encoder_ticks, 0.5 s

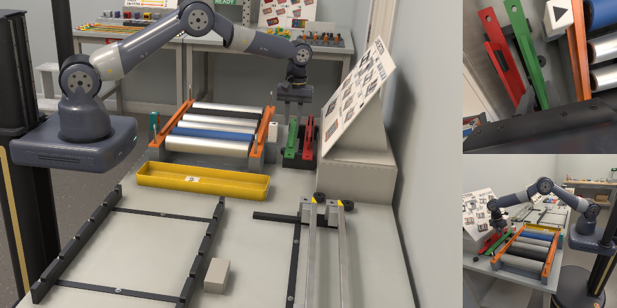R joints -23 68 36 -1 77 113, 656 248 105, 0 -2 -100, -100 0 0, 25. Torso joints 570. Base. Camera 703 -1260 666, -15 90 -42, 98 17 3
1787,2823,2453,2034,2922,3337,25,570,0,0,2048

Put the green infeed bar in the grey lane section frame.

1793,2842,2450,2047,2900,3327,25,570,0,0,2048
